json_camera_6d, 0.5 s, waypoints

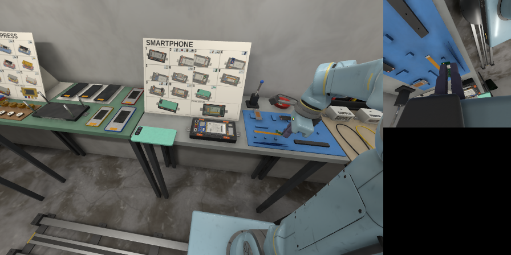R 329 16 494, -14 70 70, -44 59 -68, 6. Base. Head 8 46. Camera 426, 0 -70 -72
{"arm": {"position": [0.329, 0.016, 0.494], "rotation": [0.888, 0.403, -0.222, -0.437, 0.587, -0.682], "gripper": 0.006}, "base": [0.000, 0.000, 0.000], "head": [0.141, 0.802]}

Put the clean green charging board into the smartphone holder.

{"arm": {"position": [0.279, 0.002, 0.508], "rotation": [0.975, -0.118, 0.186, 0.215, 0.691, -0.690], "gripper": 0.000}, "base": [0.000, -0.001, 0.000], "head": [0.140, 0.802]}
